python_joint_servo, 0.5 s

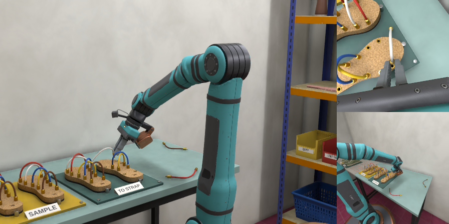R joints 5 -10 128 36 56 79, 554 61 75, 22 46 -86, 96 -26 11, 10. Camera -979 1003 627, 77 -61 -21, -62 -79 1
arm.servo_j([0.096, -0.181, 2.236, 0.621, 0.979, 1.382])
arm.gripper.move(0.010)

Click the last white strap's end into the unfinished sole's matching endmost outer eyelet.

arm.servo_j([0.124, -0.186, 2.247, 0.638, 0.991, 1.346])
arm.gripper.move(0.000)
